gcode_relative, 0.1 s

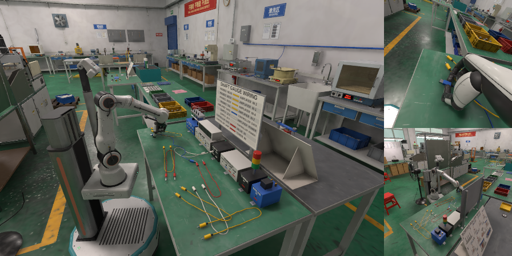R 286 394 816, -30 0 -96, 0 100 0, 0, tips 25 52 153, 26 83 155, 9 64 89, -14 60 80, -31 59 72. Base. Camera 540 -1045 1554, 4 91 -42, 100 -4 0

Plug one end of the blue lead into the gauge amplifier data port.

G91 G1 X0.0 Y0.0 Z0.0 A0.0 B0.0 C0.0 S0.0
M100 (thumb) 0.0 1.0 0.0
M100 (index) 0.0 -1.0 -0.9
